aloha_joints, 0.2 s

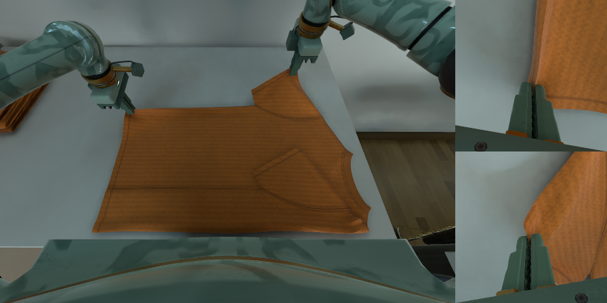R joints 97 27 -86 66 -131 104 -84, 647 -204 99, 8 -1 -100, -100 0 -8, 3. L joints 78 53 -71 99 106 -106 -13, 537 300 48, 8 1 -100, -100 0 -8, 2. Torso joints 238. Base. Head 0 63. Camera 173 0 471, 45 0 -89, 0 -100 0
[1.363, 0.930, -1.247, 1.727, 1.854, -1.858, -0.229, 0.02, 1.692, 0.479, -1.494, 1.159, -2.291, 1.819, -1.467, 0.03, 0.238, 0.000, 0.000, 0.000, -0.001, 1.098]

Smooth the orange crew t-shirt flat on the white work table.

[1.369, 0.957, -1.242, 1.776, 1.852, -1.858, -0.206, 0.02, 1.721, 0.541, -1.490, 1.295, -2.300, 1.848, -1.408, 0.04, 0.238, 0.000, 0.000, 0.000, 0.000, 1.098]
